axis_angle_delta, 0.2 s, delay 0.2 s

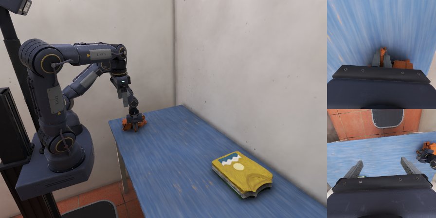R 358 -118 395, 0 0 -100, 0 100 0, 110. L 482 223 14, 0 0 -100, -97 25 0, 7. Base. Camera 210 -984 731, 35 84 -42, 92 -40 -4

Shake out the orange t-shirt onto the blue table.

right position: 0.0 -0.6 0.0; rotation: 0.12 -0.69 0.71 5.7
left position: 0.2 0.2 4.4; rotation: -0.01 0.07 -1.00 2.8; gripper: 0.7
base: 0.0 0.0 0.0
